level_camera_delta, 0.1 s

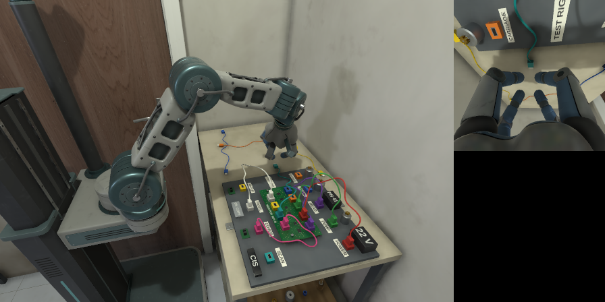R 160 483 708, 1 91 41, -78 -25 58, 35, tips 0 -27 157, 28 0 157, 0 27 158, -27 0 157. Base. Camera 562, -3 56 83, 100 5 0

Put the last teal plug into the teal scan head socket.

R500519503507485506499t500500500i500500500m500500500r500500500 B500500500
